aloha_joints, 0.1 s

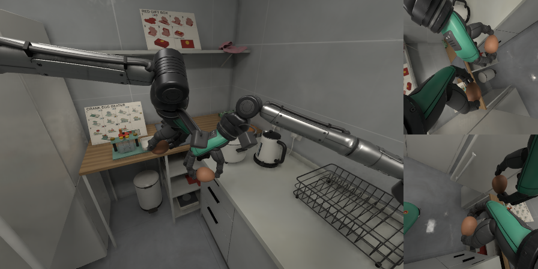R joints 82 37 -72 99 98 -71 -27, 446 -10 1221, 5 -3 -100, 7 100 -3, 49, tips 15 14 125, 24 77 125, 6 78 125, -10 43 55, -22 42 51. L joints 131 30 -112 111 84 -80 21, 455 105 1310, 18 65 -74, -75 58 32, 49, tips 15 -15 124, 23 -80 125, 6 -77 125, -10 -43 56, -22 -41 51. Torso joints 447. Base. Head 0 28. Camera 92 0 1535, 88 0 -47, 0 -100 0
[2.285, 0.532, -1.951, 1.933, 1.468, -1.393, 0.367, 0.51, 0.015, -0.015, 0.124, 0.023, -0.080, 0.125, 0.006, -0.077, 0.125, -0.010, -0.043, 0.056, -0.022, -0.041, 0.051, 1.426, 0.637, -1.259, 1.722, 1.710, -1.234, -0.473, 0.51, 0.015, 0.014, 0.125, 0.024, 0.077, 0.125, 0.006, 0.078, 0.125, -0.010, 0.043, 0.055, -0.022, 0.042, 0.051, 0.447, 0.000, 0.000, 0.000, -0.001, 0.488]

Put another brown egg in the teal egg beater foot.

[2.227, 0.495, -2.018, 2.018, 1.363, -1.395, 0.691, 0.35, 0.014, -0.026, 0.123, 0.022, -0.076, 0.125, 0.006, -0.070, 0.124, -0.011, -0.042, 0.056, -0.021, -0.041, 0.051, 1.267, 0.655, -1.267, 1.656, 1.728, -1.091, -0.631, 0.36, 0.016, 0.027, 0.123, 0.023, 0.071, 0.125, 0.006, 0.072, 0.124, -0.010, 0.042, 0.056, -0.022, 0.042, 0.051, 0.447, 0.000, 0.000, 0.000, -0.001, 0.488]
